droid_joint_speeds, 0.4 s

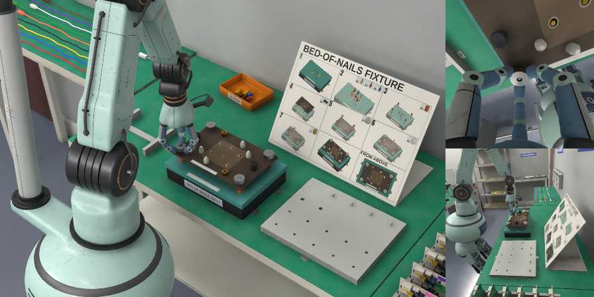R joints -18 14 136 -6 23 168, 300 104 910, 0 0 -100, -82 -57 0, 22, tips 0 -19 146, 17 10 146, -17 9 146. Torso joints 281. Base. Camera -673 -949 2081, 56 52 -64, 65 -76 -5

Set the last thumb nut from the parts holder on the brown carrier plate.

[0.00, -0.03, 0.00, 0.01, 0.03, -0.94, 0.82, 0.000, -0.018, 0.006, 0.023, 0.014, 0.008, -0.020, 0.017, 0.008, 0.000, 0.000, 0.000, 0.000]
